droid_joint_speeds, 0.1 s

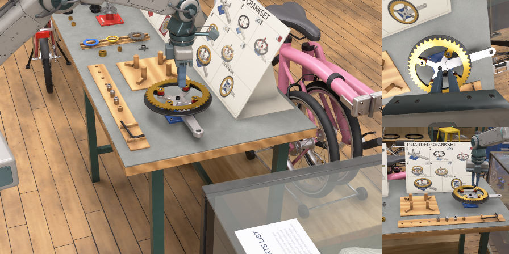R joints 23 44 26 75 -20 65 -155, 663 -82 123, 0 0 -100, -35 -94 0, 12. Torso joints 520. Base. Camera -69 -1473 985, 40 74 -54, 88 -47 1

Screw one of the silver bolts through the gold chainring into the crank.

[0.01, 0.31, 0.10, -0.51, -0.24, 0.20, -0.90, 1.00, 0.000, 0.000, 0.000, 0.00]
